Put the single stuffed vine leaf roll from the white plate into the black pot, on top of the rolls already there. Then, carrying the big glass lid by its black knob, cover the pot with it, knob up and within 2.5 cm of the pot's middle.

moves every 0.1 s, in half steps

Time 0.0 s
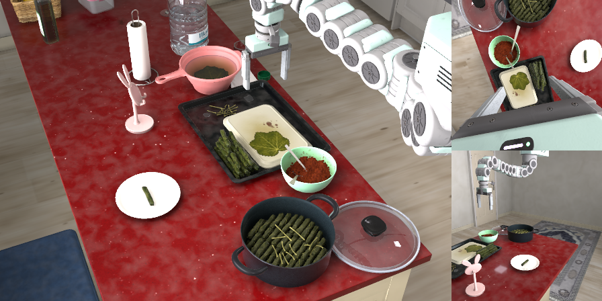C541 R527748611500600500409500459110e560670567

hold
B501499501
B504496505
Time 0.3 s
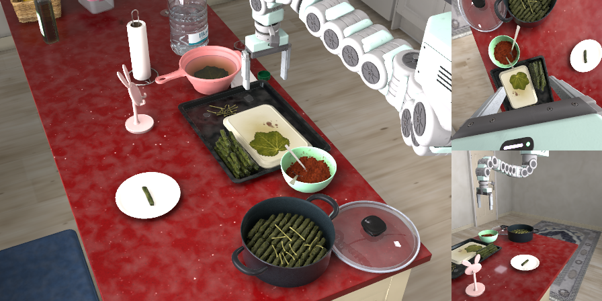C541 R527748611500600500409500459110e560670567

B508491510
B511486515
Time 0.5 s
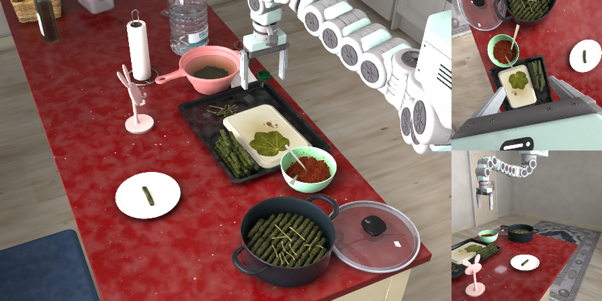C541 R526748611500600500409500458110e559670568

B515482519
B519478524
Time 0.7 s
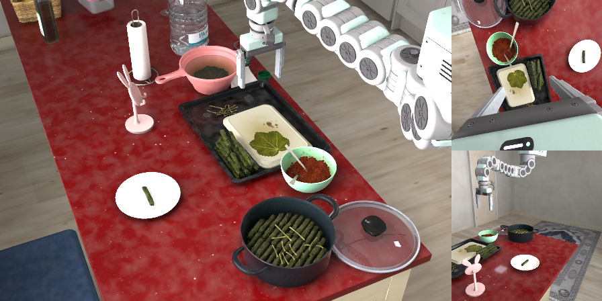C541 R524748613500600500410500456110e557670571

B523475529
B526471533
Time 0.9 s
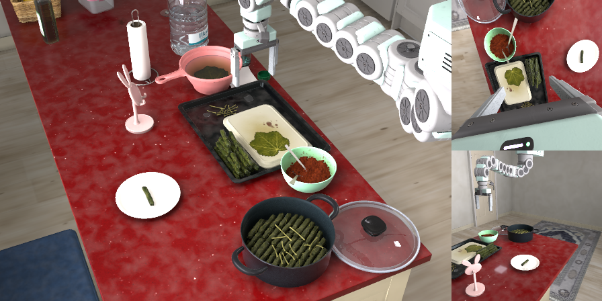C541 R519748616500600500412500452110e554670575

B529467537
B532464540
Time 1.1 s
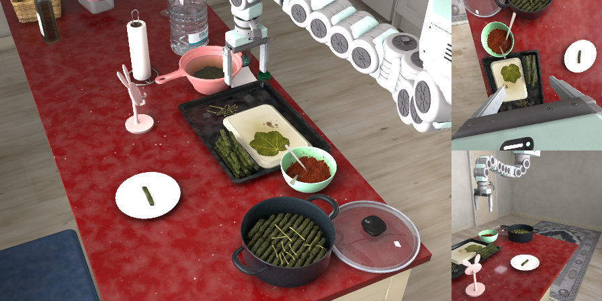C541 R512748619500600500416500446110e550670580

B535462544
B538459547
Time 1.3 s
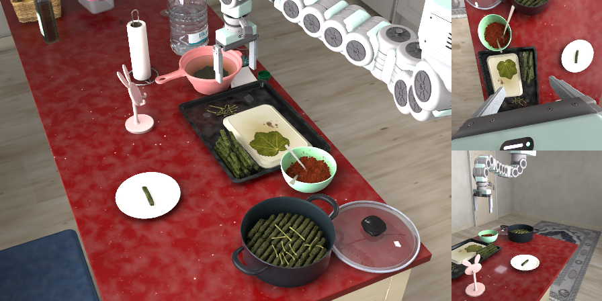C541 R504748622500600500420500441110e545670586

B541456550
B543454553
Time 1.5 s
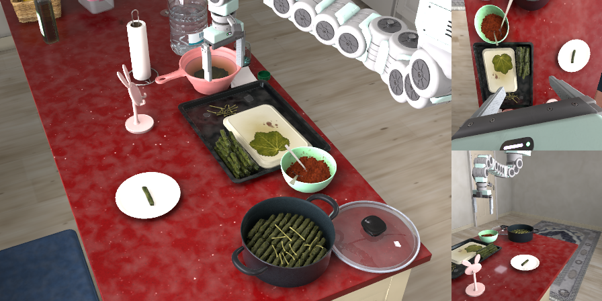C541 R495748626500600500424500434110e539670593

B544452555
B546451557
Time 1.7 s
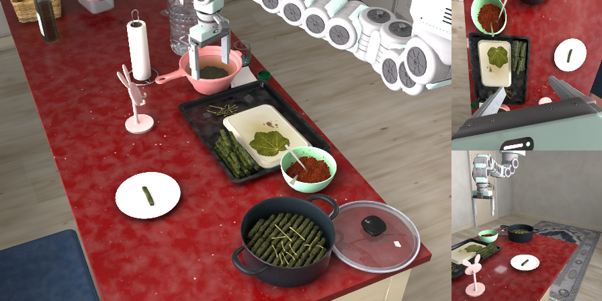C541 R485748628500600500430500428110e531670599

B547449558
B548448559
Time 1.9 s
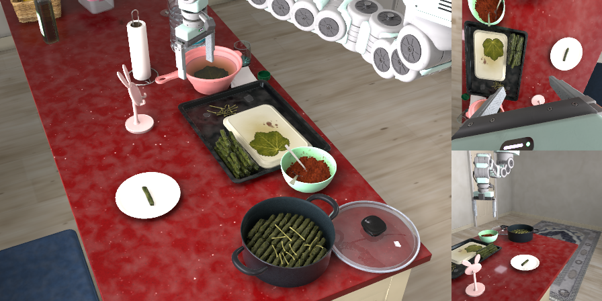C541 R477748629500600500435500424110e523670605

B549448560
B550448561
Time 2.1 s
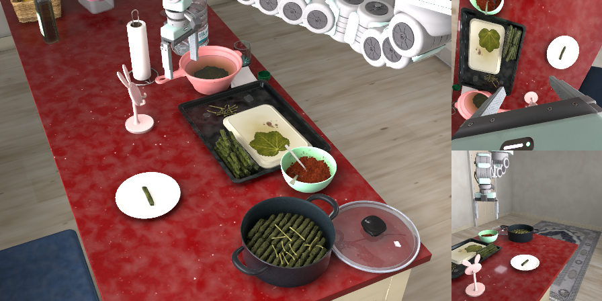C541 R463748630500600500445500417110e514670610

B549448561
B548449560
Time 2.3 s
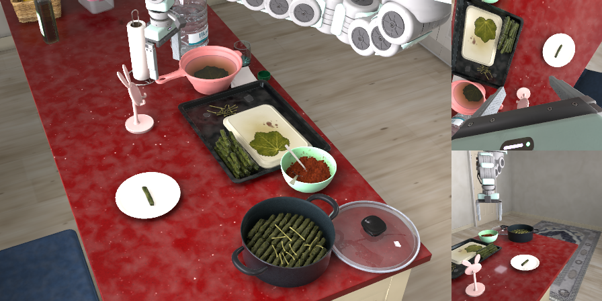C541 R451748630500600500453500412110e504670614

B548449558
B547450557
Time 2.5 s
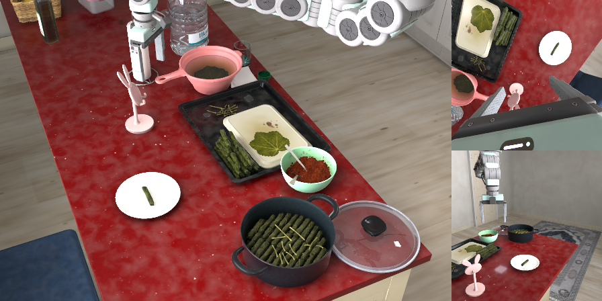C541 R440748628500600500461500408110e494670618

B545451556
B543453554
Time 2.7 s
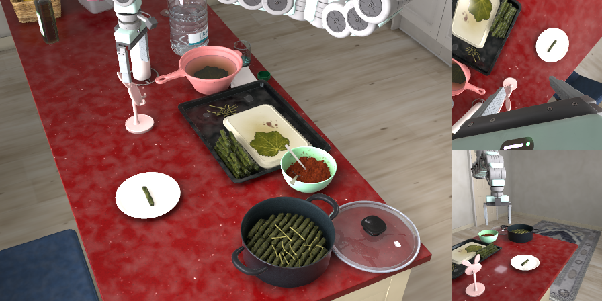C541 R432748627500600500468500405110e484670620

B542455552
B540458549
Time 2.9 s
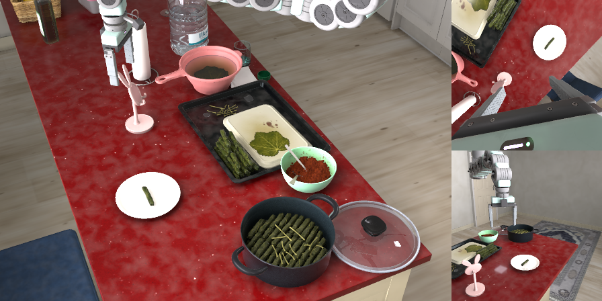C541 R420748623500600500478500403110e475670622

B537460546
B533463542
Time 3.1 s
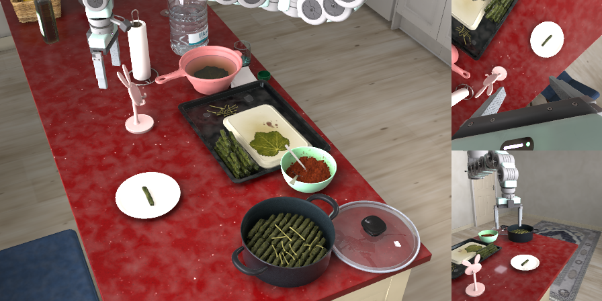C541 R412748619500600500485500401110e466670622

B530466538
B527469535
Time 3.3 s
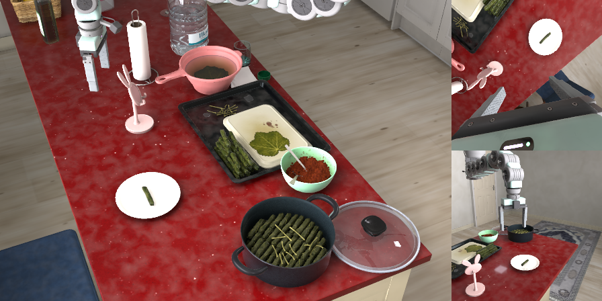C541 R405748616500600500491500400110e459670622

B524473531
B521477526
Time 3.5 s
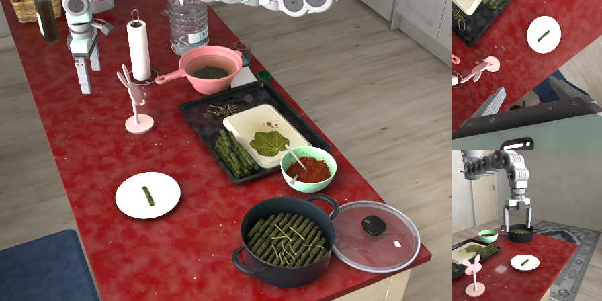C541 R400748613500600500496500400110e454670622

B517480522
B514484517
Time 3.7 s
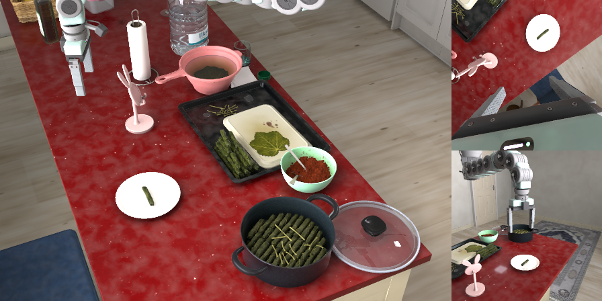C541 R396748611500600500499500400110e450670622

B510489513
B506493508
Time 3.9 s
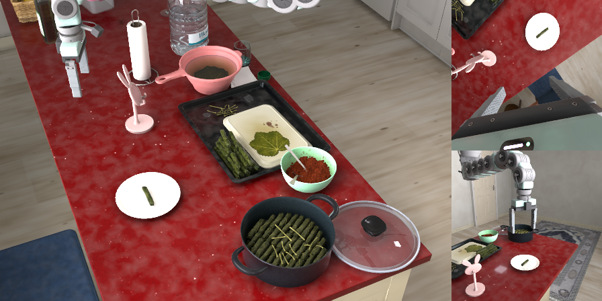C541 R394748609500600500501500400110e447670621

hold
hold
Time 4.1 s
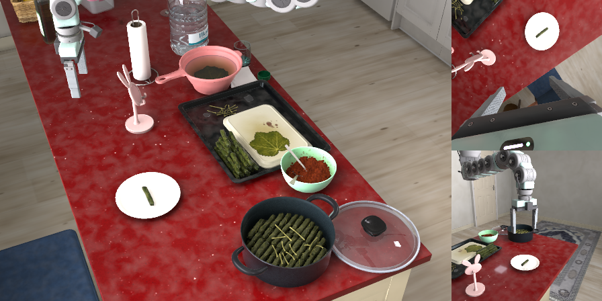C541 R393748609500600500502500400110e447670621

hold
hold
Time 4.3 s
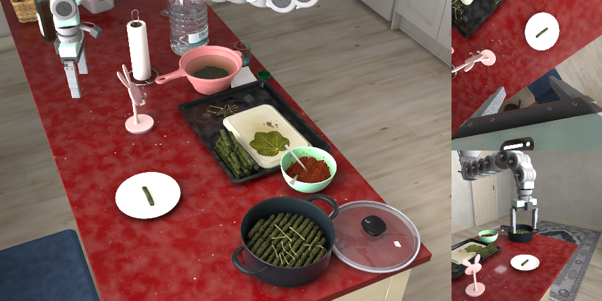C541 R394748609500600500502500400110e447670621

hold
R505514493501504507495
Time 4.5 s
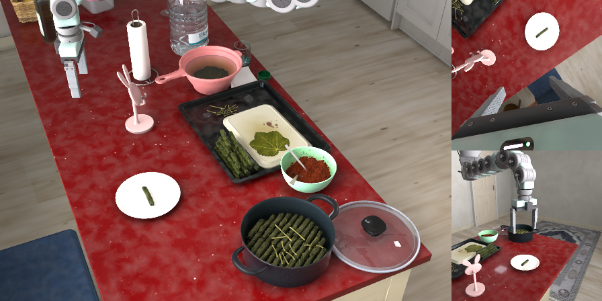C541 R394748609500600500502500400110e447670621

R511528485500506516500
R522540476497508518485e557552520
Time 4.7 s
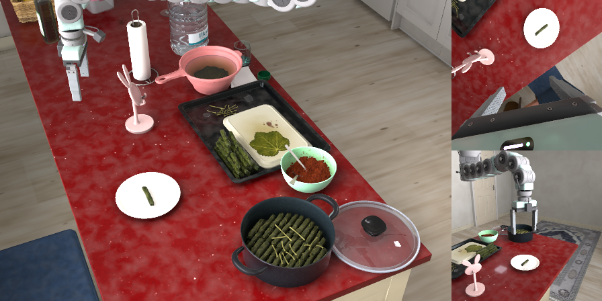C541 R395751608495600501499501400110e451675623

R534556463495514515500e560544514
R540564460495516510477e554548498
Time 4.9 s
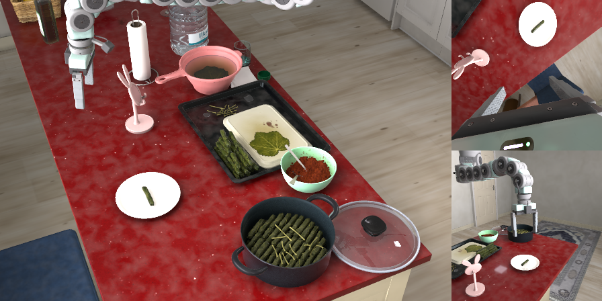C541 R398756604489599499495499400105e457680624

R529546470495514507500e542562485
R514524480497512503500e528568468
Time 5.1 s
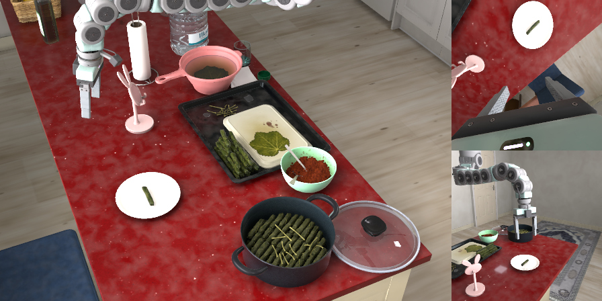C541 R401762600486599499490497401087e462686622

R511518488497512500500e523568456
R515524490499512498500e522558455
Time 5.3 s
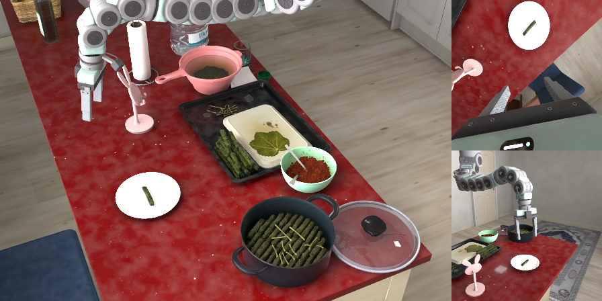C541 R402763599486599498486496401087e465694618

R518526493499512498500e520546459
R513522491500510500500e517536462
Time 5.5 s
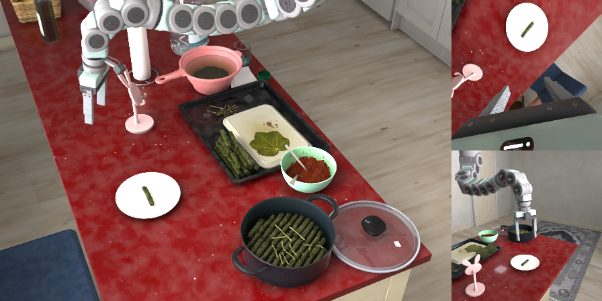C541 R404766598486599498480495402087e467699613

R520530483499514498491e523540454
R529544472496526498500e533554432
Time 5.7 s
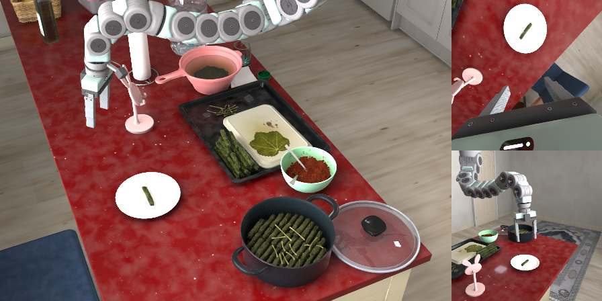C541 R406769596486599498475494403087e469703609

R541562465496534498483e539570411
R547570465496538495500e543576412
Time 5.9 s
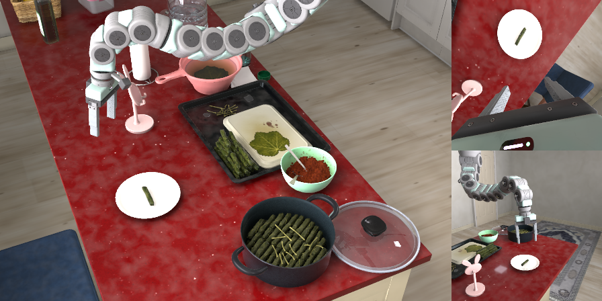C541 R410775592487599497463492407087e474710600

R549572468496538495475e541574428
R548568469499538496500
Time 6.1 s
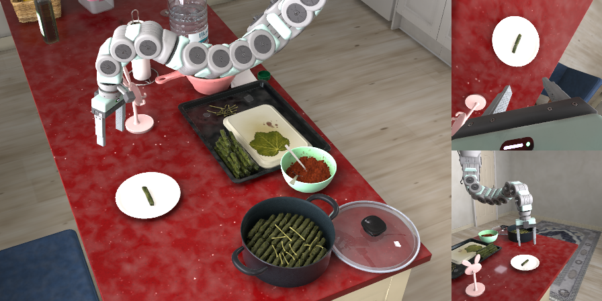C541 R415783589488599496450491414074e478718592

R549568468498538494479
R548568469498538494500
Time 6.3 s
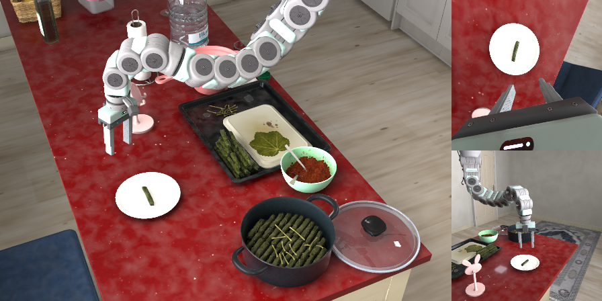C541 R421790586490599497438491422056e482723588

R549568474499538493489
R547566472500538494500
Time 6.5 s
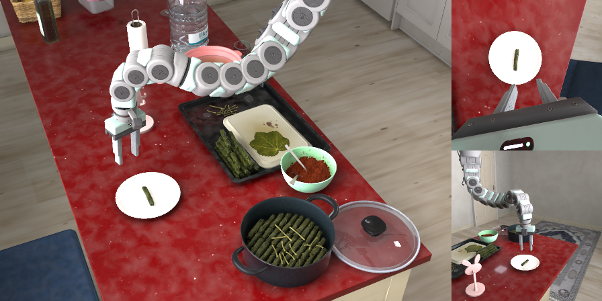C541 R426798583493600498427493432045e486728585

R547566475500538494492
R550566475499536493500
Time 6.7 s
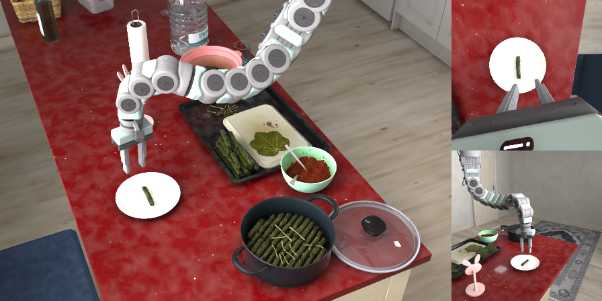C541 R432805580495600499418495443037e490732582

R541554480499532493497
R531540487502524493500
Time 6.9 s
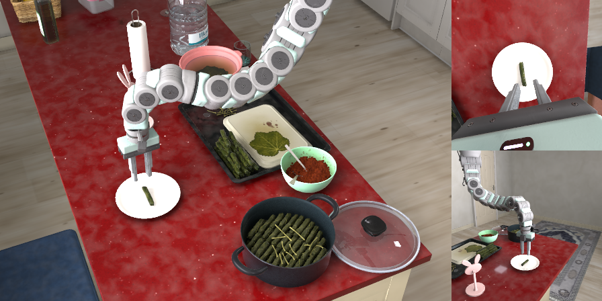C541 R436811578497600499412497453034e493736581

R519526494502516493500
R510512496500508497500
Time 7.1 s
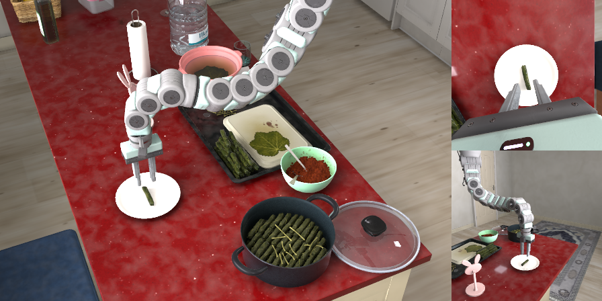C541 R439814577500600500409500459034e493737581

R504506499
hold
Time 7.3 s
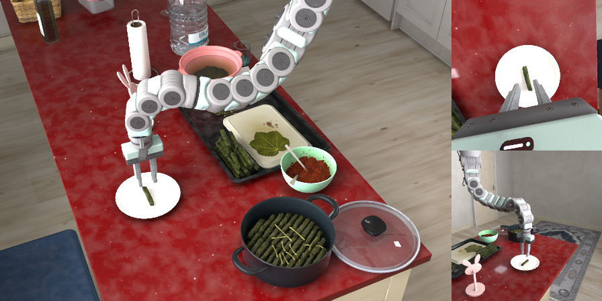C541 R439815577500600500408500460034e494737581

hold
hold
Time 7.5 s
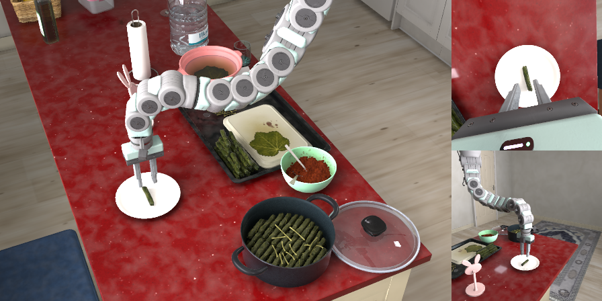C541 R439815577500600500408500460034e494737581

R500518500500500500497
R498538501500500500496
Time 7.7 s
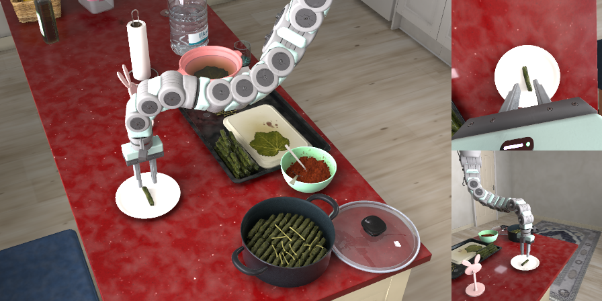C541 R439815577500600500408500460034e493738581

R498554504
R498558501
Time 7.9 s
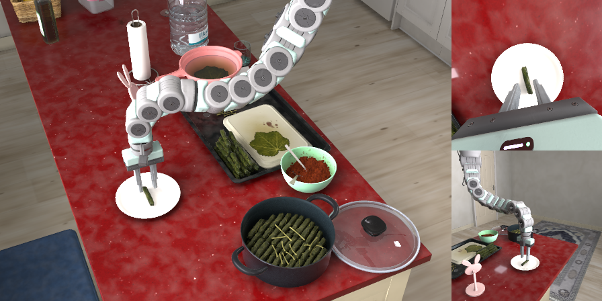C541 R439821577500600501408501460034e492741583

R501552502
R501536502
